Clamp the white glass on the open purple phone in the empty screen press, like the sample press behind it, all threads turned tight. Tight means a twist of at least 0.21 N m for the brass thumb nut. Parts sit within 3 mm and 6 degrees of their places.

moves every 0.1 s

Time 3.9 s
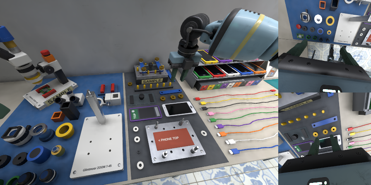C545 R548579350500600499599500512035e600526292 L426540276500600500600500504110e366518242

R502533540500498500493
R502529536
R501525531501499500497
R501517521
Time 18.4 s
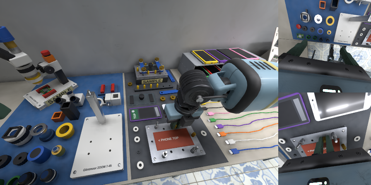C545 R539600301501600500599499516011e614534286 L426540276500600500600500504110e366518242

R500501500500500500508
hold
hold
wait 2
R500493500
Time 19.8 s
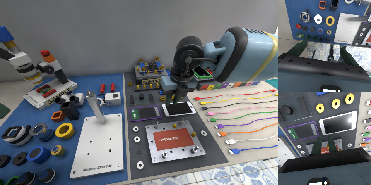C545 R536586323500600500599500515021e607527289 L426540276500600500600500504110e366518242

R492501553
R492501553
R492501553501500500503e465502514
R492502552
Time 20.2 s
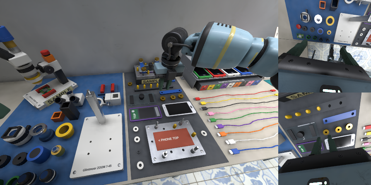C545 R532586346500600500599500515024e593529295 L426540276500600500600500504110e366517242

R493502550
R494508543
R494514536
R496516524
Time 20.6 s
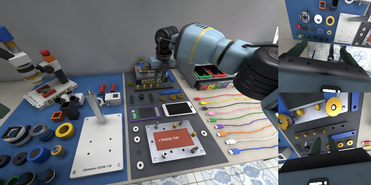C545 R529589363500600500599500515024e575533300 L426540276500600500600500504110e366517242

R499514511
R501508503
R500503501
hold
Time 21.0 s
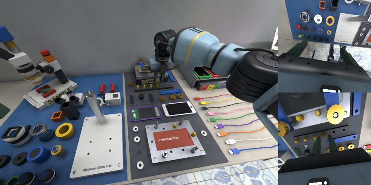C545 R529592365501600500599499515024e572535300 L426540276500600500600500504110e366518242

hold
hold
hold
R500504499
R500508499499501501500
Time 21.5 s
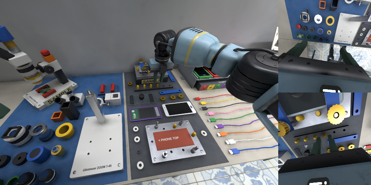C545 R529593365501600501599499515024e572536300 L426540276500600500600500504110e366518242

R500514500
R500517500
R500515500
R500509500
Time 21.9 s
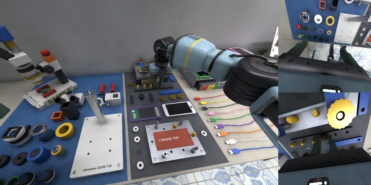C545 R529599364500600499599500515024e572539300 L426540276500600500600500504110e366518242

R499504500
hold
hold
R500500500500500500476
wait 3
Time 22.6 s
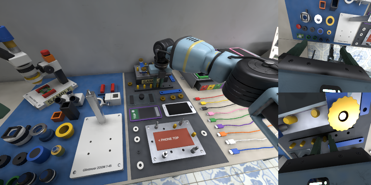C545 R529600364500600500599500515024e572540300 L426540276500600500600500504110e366518242

hold
hold
hold
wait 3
R500493500
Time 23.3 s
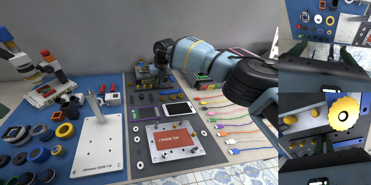C545 R529600364500600500599500515010e572540300 L426540276500600500600500504110e366518242

R500486500
R501478497
R501474492
R503480480
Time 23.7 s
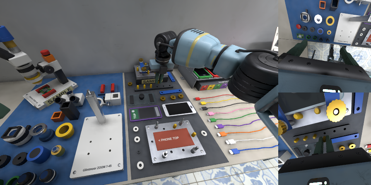C545 R529592363500600500599500515010e574535300 L426540276500600500600500504110e366518242

R506490466
R508496455e544490490
R508499450e543491487
R507500447e539493486 L500500500
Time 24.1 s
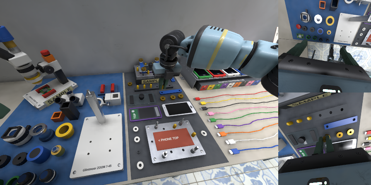C545 R532589345500600501599500515010e592530296 L426540276500600500600500504110e366518242

R507501445e534495485
R508500445e531494485
R509501445
R508500445
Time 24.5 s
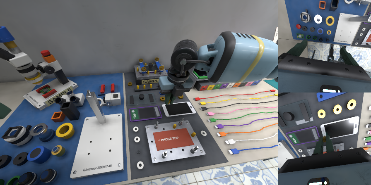C545 R536589321500600500599500515010e606529289 L426540276500600500600500504110e366518242

R508501445
R508500445500500499500
R508501446e516496488
R508503447499500500500e513497489
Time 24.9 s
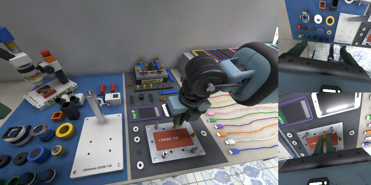C545 R539589297500600501599500515010e615528284 L426540276500600500600500504110e366518242

R507506450e512500491
R505509463e507502495
R503511477
R501510489
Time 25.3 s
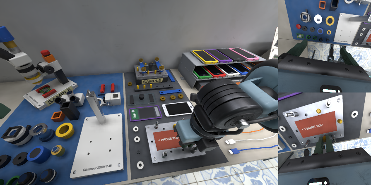C545 R542593280500600500599500515010e619528281 L426540276500600500600500504110e366518242

R501509497
R500507500
R500505500
hold
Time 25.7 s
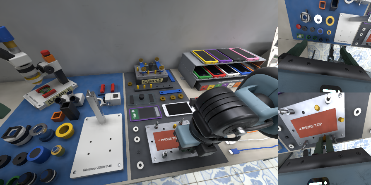C545 R542596279500600500599500515010e619530281 L426540276500600500600500504110e366518242

hold
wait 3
R500501501
R500503501
R500506501
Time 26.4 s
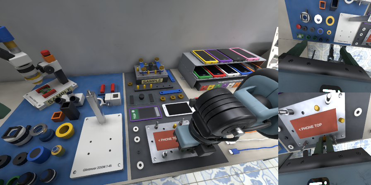C545 R542597280500600500599500515010e619531281 L426540276500600500600500504110e366518242

R500507501
R500507500
R500507501
R500505501
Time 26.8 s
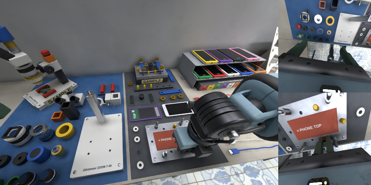C545 R542600280500600500599500515010e618532282 L426540276500600500600500504110e366518242

R500503501
hold
hold
R500501501500499500510
R500501501501499500508
